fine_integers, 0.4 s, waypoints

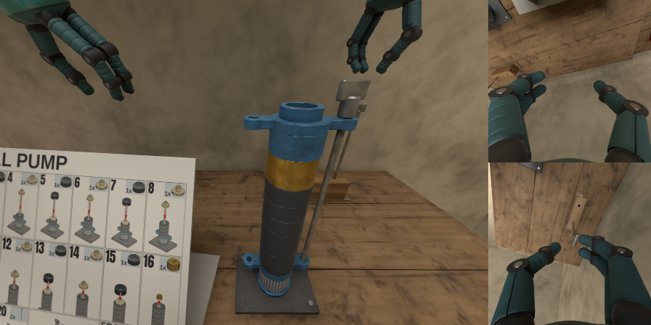R 584 -260 369, 1 1 -100, 93 36 1, 26, tips 0 -22 146, 12 21 146, -12 21 146. L 502 242 334, 35 -15 -92, 37 93 -1, 74, tips 0 46 145, 12 -45 146, -12 -45 147. Base. Head 0 29. Camera 199 0 354, 88 0 -48, 0 -100 0
58431,-26004,36916,-17760,-25899,-257,2626,0,-2222,14550,1151,2111,14631,-1152,2117,14640,50214,24156,33357,5167,27093,-1182,7411,0,4621,14542,1152,-4499,14644,-1152,-4501,14658,0,0,0,-12,5037

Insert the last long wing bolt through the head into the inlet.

60965,-27886,34597,-22379,-21976,-264,2619,0,-2162,14564,1151,2162,14666,-1151,2109,14666,50239,24138,33316,5169,27103,-1186,7468,0,4647,14541,1152,-4534,14644,-1151,-4513,14653,6,-4,0,-17,5032
